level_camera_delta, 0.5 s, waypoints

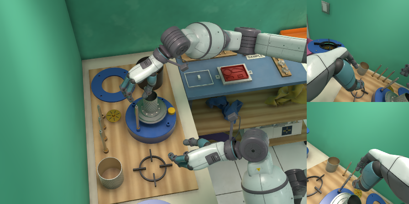R -67 967 739, -18 97 -16, -91 -23 -33, 36, tips 21 30 154, 30 87 155, 6 86 154. L 82 970 511, -53 65 55, 72 0 69, 31, tips 21 -23 153, 22 -94 155, 9 -55 93. Base. Camera 2049, -1 81 59, 100 1 0

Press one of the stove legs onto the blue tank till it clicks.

R499502466510491502499t500500500i500500500m500500500 L500500500500500500499t500500500i500500500m500500500 B500500500
